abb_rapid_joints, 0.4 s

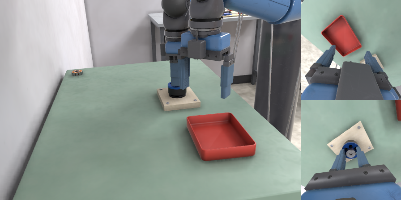R joints -10 -7 113 0 -106 76, 386 -162 70, 0 0 -100, 91 41 0, 35. L joints -24 24 83 0 -108 24, 534 11 129, 0 0 -100, 0 -100 0, 94. Torso joints 801. Base. Camera 1083 309 376, -70 -59 -40, -62 78 -6
T_ROB_R: MoveAbsJ [-10.0,-6.7,112.8,-0.1,-105.9,75.8], vmax, fine, tool0;
T_ROB_R: g_MoveTo 35.3;
T_ROB_L: MoveAbsJ [-24.3,24.5,83.4,0.0,-107.9,24.3], vmax, fine, tool0;
T_ROB_L: g_MoveTo 94.0;
Set_torso [800.9];
Set_base [0.0,0.0,0.0];

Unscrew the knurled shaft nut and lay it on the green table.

T_ROB_R: MoveAbsJ [-10.0,-6.6,112.7,-0.1,-105.9,75.1], vmax, fine, tool0;
T_ROB_R: g_MoveTo 0.0;
Set_base [0.1,-0.1,0.0];
